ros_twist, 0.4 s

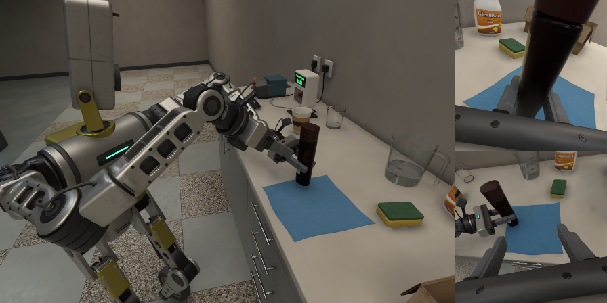R 523 148 261, 40 68 -62, 86 -51 0, 78. L 545 357 89, 93 -25 -27, -25 -97 0, 34. Camera 730 -335 550, -50 70 -51, 83 56 -4

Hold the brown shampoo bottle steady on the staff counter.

right_twist: {linear: {x: 0.024, y: 0.031, z: -0.019}, angular: {x: 0.00, y: 0.00, z: 0.00}}
right_gripper: {position: 0.078}
left_twist: {linear: {x: 0.037, y: -0.222, z: 0.004}, angular: {x: 0.00, y: 0.01, z: -0.42}}
left_gripper: {position: 0.023}
